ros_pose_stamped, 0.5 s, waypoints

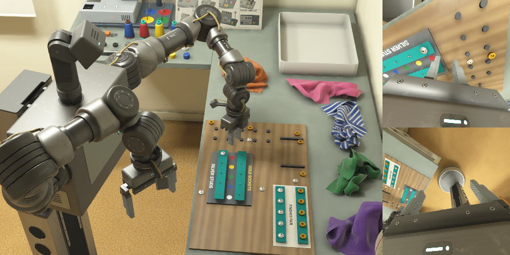R 372 -212 456, 0 0 -100, -50 -86 0, 110. L 382 458 70, 0 -1 -100, 36 93 -1, 30. Base. Camera 790 -994 1452, -28 70 -66, 94 35 -3
right_pose: {position: {x: 0.3718, y: -0.2116, z: 0.4562}, orientation: {x: -0.965, y: 0.261, z: -0.002, w: 0.000}}
right_gripper: {position: 0.1100}
left_pose: {position: {x: 0.3815, y: 0.4578, z: 0.0697}, orientation: {x: -0.183, y: -0.983, z: 0.004, w: 0.001}}
left_gripper: {position: 0.0302}
base: {forward: 0.0000, left: 0.0000, turn_left: 0.000}

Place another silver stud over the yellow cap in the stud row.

right_pose: {position: {x: 0.3720, y: -0.2118, z: 0.4560}, orientation: {x: -0.965, y: 0.261, z: -0.001, w: 0.000}}
left_pose: {position: {x: 0.4159, y: 0.5275, z: 0.0583}, orientation: {x: -0.183, y: -0.983, z: 0.002, w: -0.001}}
base: {forward: 0.0002, left: 0.0000, turn_left: 0.000}
